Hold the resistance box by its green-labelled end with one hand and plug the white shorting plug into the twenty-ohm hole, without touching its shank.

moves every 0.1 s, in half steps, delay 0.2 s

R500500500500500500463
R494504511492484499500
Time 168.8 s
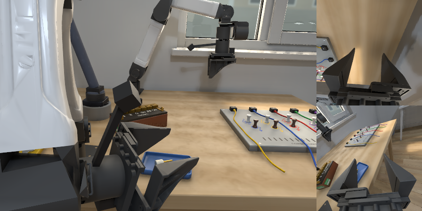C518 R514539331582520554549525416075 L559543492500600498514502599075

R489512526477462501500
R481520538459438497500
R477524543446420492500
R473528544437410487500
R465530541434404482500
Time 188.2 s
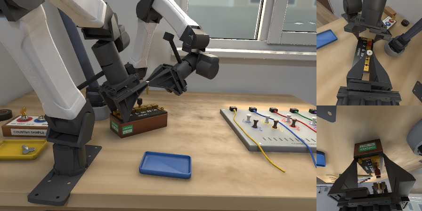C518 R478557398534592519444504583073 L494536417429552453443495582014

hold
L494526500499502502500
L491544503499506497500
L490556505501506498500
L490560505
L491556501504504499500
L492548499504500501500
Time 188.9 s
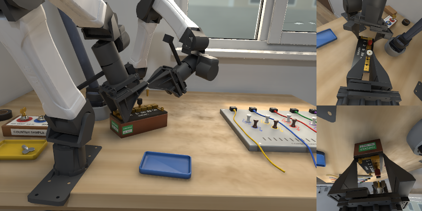C518 R478557398534592519444504583073 L494539417428552453443495582014

L492540499504500501500
L492536499
L494530500505500504500
hold
hold
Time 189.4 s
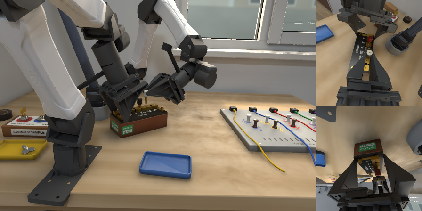C518 R478557398534592519444504583073 L493544417428552454443495582014

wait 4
L494522500
L492526499506502502500
L492530499506502500500
L491532501
L492536504509502499500
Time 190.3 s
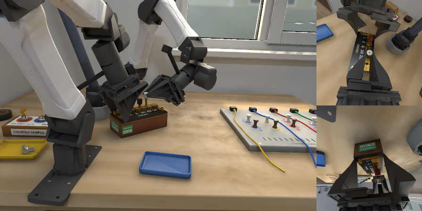C518 R478557398534592519444504583073 L493545417428552454444495582014

L493538508
L487536506510502501500
L485530506
L504522501505502497500
L520518503503500492500
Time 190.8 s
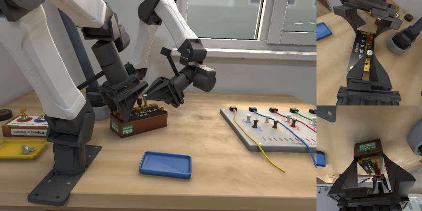C518 R478557398534592519444504583073 L493547417428553455444495583014

L514512515505500491500
L505512529511502491500
L497540527518504491500
L496568524523506489500
L497574522
L497574522525506489500
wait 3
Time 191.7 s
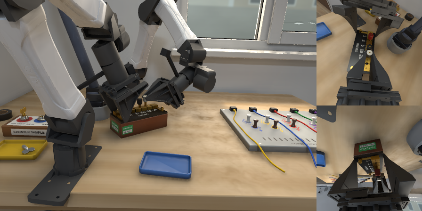C518 R478557398534592519444504583073 L493548417429554455444495583014

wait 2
L504582533528508478500
L509600543534512467500
L509634560547522459500
L510668577558534454500
L514684585563542449500
L516690590566546446500
L519686589563546443500
L522684585560544440500
L523682584
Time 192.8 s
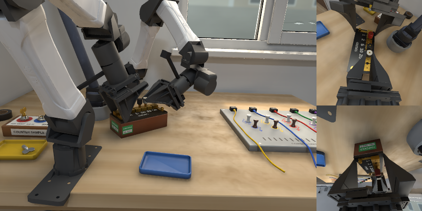C518 R478557398534592519444504583073 L493550417427555459448494585014

L522676579555536443500
L521644562542526455500
L521608545528516472500
L516574528518510483500
L512542515508504494500
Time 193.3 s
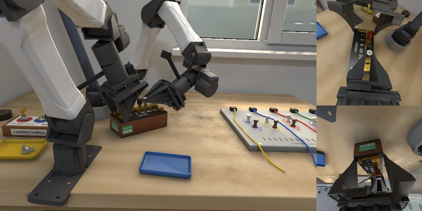C518 R478557398534592519444504583073 L493549417426555461451494587014

L506510500499500504500
L504482489492496512500
L505468485489494515500
L506462481489492515500
L506462481487492515500
L508466482
L508480488492494510500
L509496492496496505500
L508500494499498504500
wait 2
R497506501504498501510 L508498496500498506524
R498504499 L504492499
R497506497 L502464501497498503500
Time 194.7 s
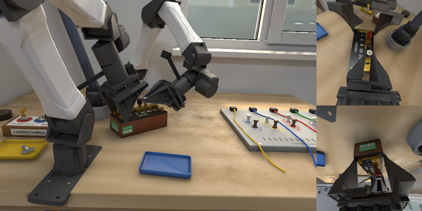C518 R478557398534592519444504583074 L493548417424552460450494587014

R494500492499498502500 L503432503492500497500
R491474489497500501500 L515416511484504486500
R487444481496504501500 L531406521475506473500
R479420468494506498500 L549408529467506466500
R472404453497508497500 L559422539466504463500
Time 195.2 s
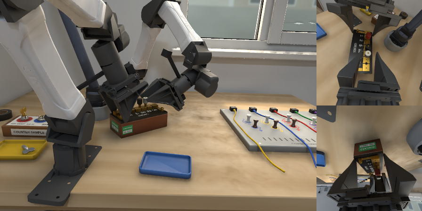C518 R478557397534592519444504583075 L493544418424552460451495587038

R465408435497508495500 L557440538471502467500
R457422420495508496500 L548454533476502471500
R458436425494506498500 L530464523
R465444442497504497500 L516472516489504484500
R480458460499504497500
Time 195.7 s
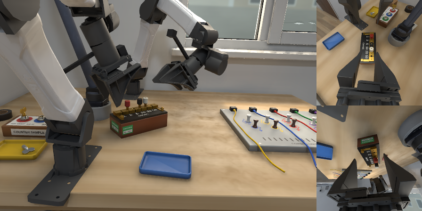C518 R472541391535591521443503582075 L504533423434556449450519585038

R490472473
hold
hold
hold
hold
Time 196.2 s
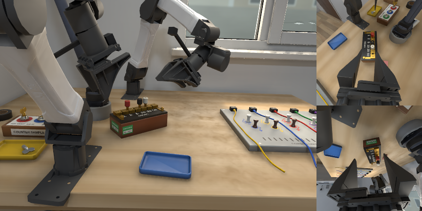C518 R469538386535592520443504582075 L504532423435556449452521585038

hold
hold
hold
hold
hold
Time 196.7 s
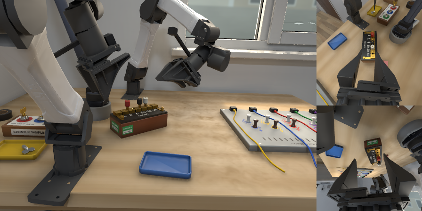C518 R469538386535592519443504582075 L504532423435556449452522585038

hold
hold
hold
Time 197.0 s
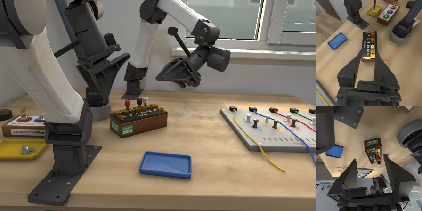C518 R469538386535592519443504582075 L504532423435556449452522585038

hold
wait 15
L503482505
done
